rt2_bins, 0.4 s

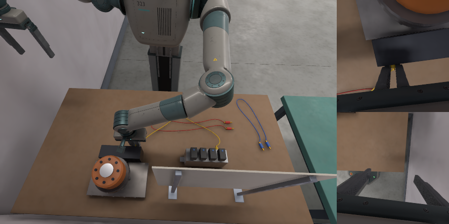R 372 -474 369, 0 0 -100, 0 -100 0, 128. L 602 -27 50, -1 1 -100, 12 -99 -1, 14. Base. Camera 847 167 817, -52 -8 -85, -15 99 1

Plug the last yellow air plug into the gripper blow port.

0 128 128 128 128 128 128 0 128 127 128 128 128 128 255 128 128 128
